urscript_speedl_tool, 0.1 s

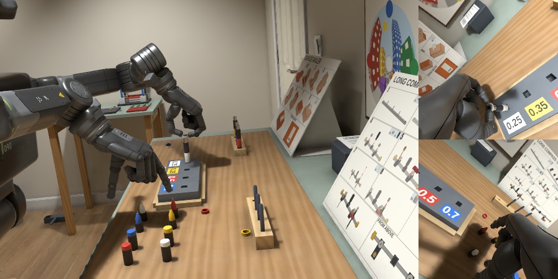R -170 292 806, 1 100 0, 100 -1 1, 72, tips 15 -12 123, 16 106 123, 6 44 74, -10 40 66, -21 39 60. L -90 262 1097, -17 98 10, -99 -17 -1, 4, tips 17 -33 106, 18 -60 107, 6 -44 69, -10 -41 61, -21 -40 55. Base. Camera 371, -2 24 97, 100 10 0

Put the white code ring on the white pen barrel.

speedl(in_tool([0.000, 0.000, 0.000, 0.00, 0.00, 0.00]), a=5) # right
rq_move(64) # right
set_thumb([0.000, 0.000, 0.000]) # right
set_index([0.000, 0.000, 0.000]) # right
set_middle([0.000, 0.000, 0.000]) # right
set_ring([0.000, 0.000, 0.000]) # right
set_little([0.000, 0.000, 0.000]) # right
speedl(in_tool([0.000, 0.000, 0.025, 0.00, 0.00, 0.00]), a=5) # left
rq_move(248) # left
set_thumb([0.000, 0.000, 0.000]) # left
set_index([0.000, 0.000, 0.000]) # left
set_middle([0.000, 0.000, 0.000]) # left
set_ring([0.000, 0.000, 0.000]) # left
set_little([0.000, 0.000, 0.000]) # left
set_base([0.000, 0.000, 0.00])
